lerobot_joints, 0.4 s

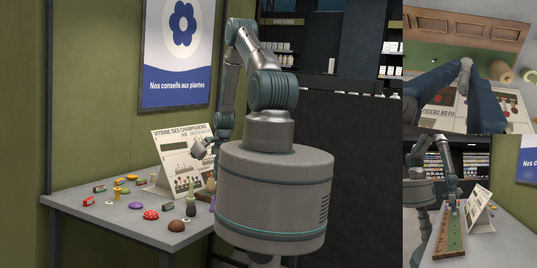R joints 50 57 109 1 14 -34, 350 -383 77, 0 0 -100, 28 96 0, 19. Torso joints 423. Base. Camera -357 1223 569, 44 -88 -17, -89 -46 7
{"j1.pos": 50.3, "j2.pos": 56.6, "j3.pos": 108.5, "j4.pos": 0.6, "j5.pos": 14.4, "j6.pos": -34.3, "grip.pos": 21, "t1.pos": 422.6, "forward.pos": 0.0, "left.pos": 0.0, "turn_left.pos": 0.0}

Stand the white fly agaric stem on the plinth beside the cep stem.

{"j1.pos": 50.3, "j2.pos": 56.8, "j3.pos": 108.3, "j4.pos": 0.6, "j5.pos": 14.6, "j6.pos": -34.4, "grip.pos": 33, "t1.pos": 422.6, "forward.pos": 0.0, "left.pos": 0.0, "turn_left.pos": 0.0}
